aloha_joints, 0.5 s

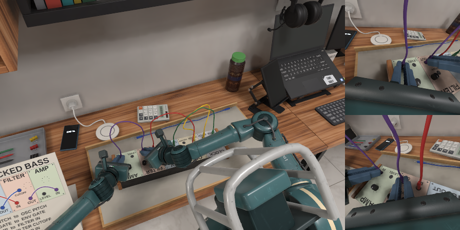R joints 100 9 -102 102 -140 56 81, 511 134 88, 69 47 -55, 57 -82 0, 8. L joints 107 76 -115 127 -142 30 57, 511 232 86, 80 -38 -46, -43 -90 -1, 8. Torso joints 190. Base. Camera -104 229 919, 66 -23 -71, -32 -95 0
[1.861, 1.329, -2.010, 2.221, -2.472, 0.524, 0.999, 0.08, 1.738, 0.157, -1.776, 1.783, -2.447, 0.979, 1.419, 0.08, 0.190, 0.000, 0.000, 0.000]

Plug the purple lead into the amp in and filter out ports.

[1.856, 1.329, -2.007, 2.219, -2.476, 0.521, 1.002, 0.17, 1.737, 0.155, -1.776, 1.778, -2.439, 0.979, 1.413, 0.21, 0.191, 0.000, 0.000, 0.000]
